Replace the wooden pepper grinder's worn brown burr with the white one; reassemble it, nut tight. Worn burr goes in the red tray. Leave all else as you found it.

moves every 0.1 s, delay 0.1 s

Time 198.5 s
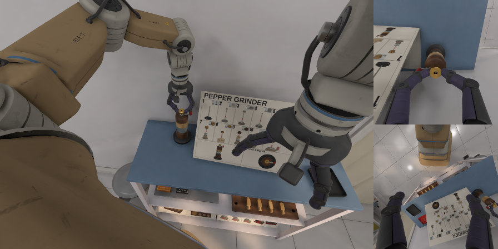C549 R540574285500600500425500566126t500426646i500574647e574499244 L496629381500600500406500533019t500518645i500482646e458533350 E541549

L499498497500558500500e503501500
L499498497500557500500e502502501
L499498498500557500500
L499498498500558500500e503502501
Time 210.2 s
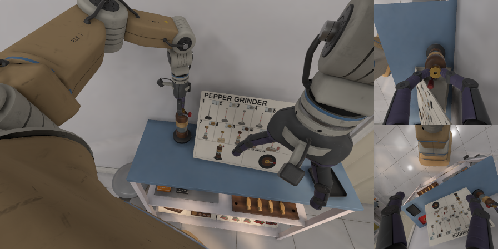C549 R540573285500600500425500566126t500426646i500574647e574499243 L496627381500600501499499600017t500516645i500482646e457534350 E541549

L500496498500482500500
L500497498500492500500
L500498498
L500499498501500500500
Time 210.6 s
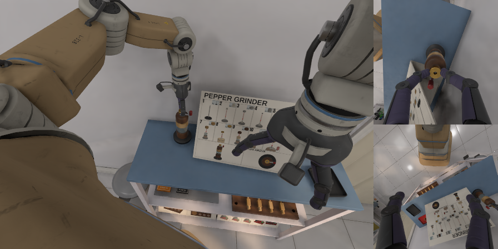C549 R540573285500600500425500566126t500426646i500574647e574499244 L496628381500600501483499599017t500516645i500482646e457535350 E541549

L499499497
L499499497500500500500
hold
hold
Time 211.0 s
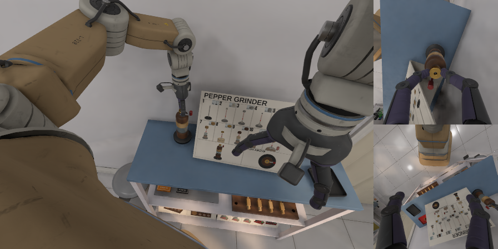C549 R540573285500600500425500566126t500426646i500574647e574499244 L496629382501600501483499598017t500516645i500483646e457536350 E541549

hold
Lt500486494i500520492
Lt500499500i500501500
Lt500502500i500498500
Lt500504500i500496500
Lt500510500i500490500
Lt500522500i500480500
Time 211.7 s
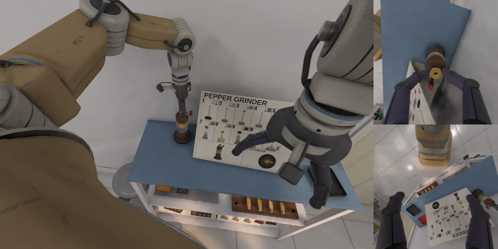C549 R540573285500600500425500566126t500426646i500574647e574499244 L496629381500600501483499598024t500520646i500480646e457536350 E541549

Lt500518500i500483500
Lt500511500i500489500
Lt500502500
hold
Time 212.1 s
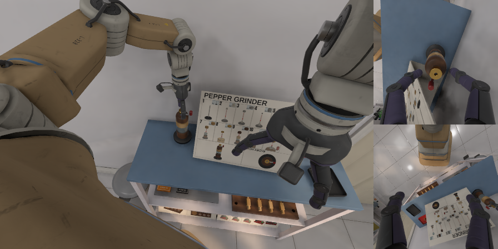C549 R540573285500600500425500566126t500426646i500574647e574499244 L496629381500600501483499598059t500539646i500463647e457536350 E541549

L500491497
L499479497
L493471493
L485470486e478482500
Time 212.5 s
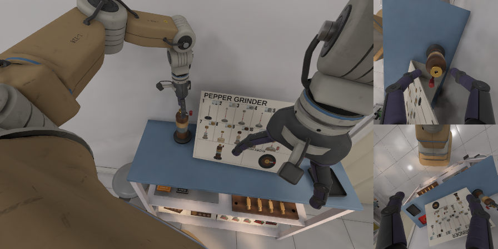C549 R540573285500600500425500566126t500426646i500574647e574499244 L496624381500600501483499598060t500539646i500462647e454532350 E541549

L476472479e469480498
L471473475e464477495
L471475474e465481493
L475477477e472486493
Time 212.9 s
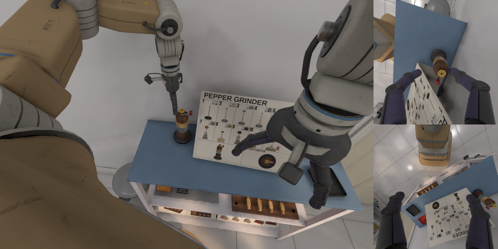C549 R540573285500600500425500566126t500426646i500574647e574499244 L487614374501600502483498598060t500539646i500462647e442525349 E541549

L482484484e482492495
L492492491
hold
L500499498
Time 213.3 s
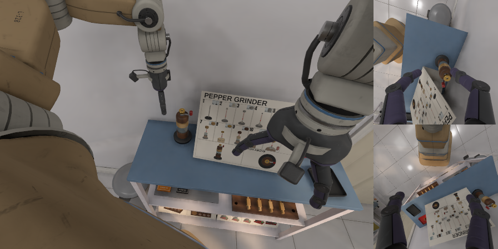C549 R540574285500600500425500566126t500426646i500574647e574499244 L480608368501600502483499598060t500539646i500462647e433521347 E541549

hold
hold
hold
hold
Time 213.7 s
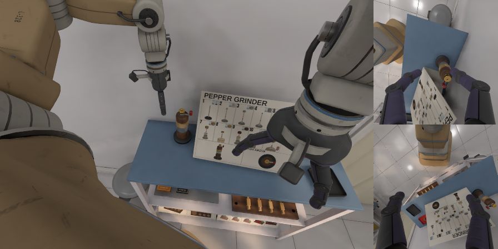C549 R540574285500600500425500566126t500426646i500574647e574499244 L480608368500600501483499598060t500539646i500462647e433521347 E541549

L500499498
hold
hold
hold
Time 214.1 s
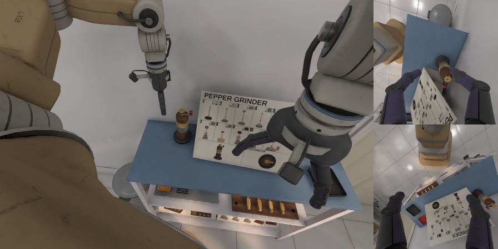C549 R540574285500600500425500566126t500426646i500574647e574499244 L480608368500600501483499598060t500539646i500462647e433521347 E541549

hold
